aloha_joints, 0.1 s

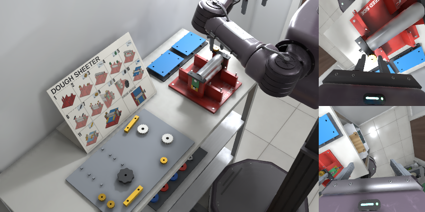R joints 128 65 -136 105 -76 12 -36, 445 -377 217, 0 0 -100, -33 -94 0, 110. L joints 93 -11 -107 68 -74 10 128, 461 -113 145, -1 0 -100, 66 75 0, 36. Torso joints 840. Base. Camera -117 969 1206, 41 -48 -77, -77 -64 0
[1.631, -0.187, -1.875, 1.181, -1.299, 0.175, 2.234, 0.33, 2.242, 1.140, -2.375, 1.837, -1.332, 0.202, -0.624, 1.00, 0.840, 0.000, 0.000, 0.000]

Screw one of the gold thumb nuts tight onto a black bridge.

[1.631, -0.187, -1.875, 1.180, -1.299, 0.176, 2.233, 0.00, 2.242, 1.141, -2.375, 1.837, -1.332, 0.202, -0.624, 1.00, 0.840, 0.000, 0.000, 0.000]
